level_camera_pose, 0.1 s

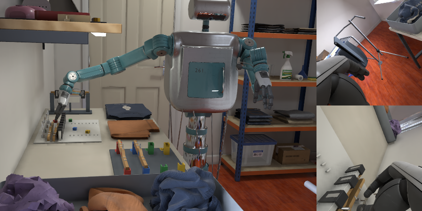R -499 449 1710, -40 91 -8, 18 -1 -98, 8, tips 15 30 124, 16 63 125, 6 43 75. L 448 283 1444, 0 100 0, -15 0 99, 96, tips 15 12 123, 21 -106 124, 4 -106 125. Base. Camera 548, 1 21 98, 100 -4 0
R375612677460591492518499402008t500500500i500500500m500500500 L612571611500600500485500599096t500500500i500500500m500500500 B500500500

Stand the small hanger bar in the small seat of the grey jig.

R373615681460591492519500402008i500501500
